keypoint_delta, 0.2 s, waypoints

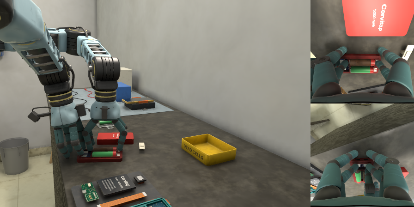R -210 290 599, 20 98 3, -13 0 99, 17, tips 19 -17 131, 19 17 131, -19 17 131, -19 -17 131. L -133 288 642, 0 100 0, 99 0 13, 67, tips 19 42 131, 19 -42 132, -19 -42 131, -19 42 131. Base. Camera 1178, 1 24 97, 100 -5 0

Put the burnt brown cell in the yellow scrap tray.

R501505499499500496498500505t500500500i500500500m500504502r500495502 L501501500491499499507499501t500496500i500504500m500505501r500495500
